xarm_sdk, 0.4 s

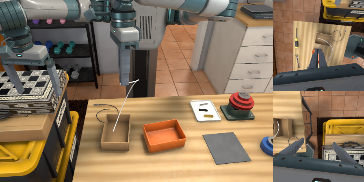R 659 -298 1047, 0 0 -100, 0 -100 0, 128. L 672 9 1124, 13 0 -99, -90 -42 -12, 6. Camera 1161 100 1475, -78 -8 -62, -11 99 0
right.set_servo_cartesian([659.3, -297.8, 1047.0, -180.0, 0.1, 0.0])
right.set_gripper_position(850)
left.set_servo_cartesian([672.3, 9.4, 1123.9, -173.0, -3.3, -65.3])
left.set_gripper_position(38)

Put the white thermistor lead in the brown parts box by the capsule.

right.set_servo_cartesian([659.3, -297.6, 1047.1, -180.0, 0.1, 0.0])
left.set_servo_cartesian([668.4, -12.9, 1123.1, -172.7, -3.9, -65.3])
left.set_gripper_position(31)
